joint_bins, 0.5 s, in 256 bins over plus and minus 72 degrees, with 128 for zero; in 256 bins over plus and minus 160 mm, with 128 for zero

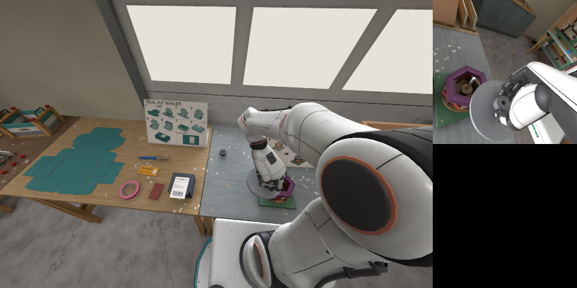R joints -11 -2 130 -49 101 123, 349 -27 194, 0 3 -100, -72 -69 -3, 29, tips 22 42 176, 34 93 178, 9 93 177, -14 60 80, -31 59 72. Torso joints 576. Base. Camera 18 163 799, 65 6 -76, 9 -100 0

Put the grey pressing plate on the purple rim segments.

132 128 128 126 127 125 28 128 128 128 128 128 128 128 128 128 128 128 128 128 128 128 128 128 128 128
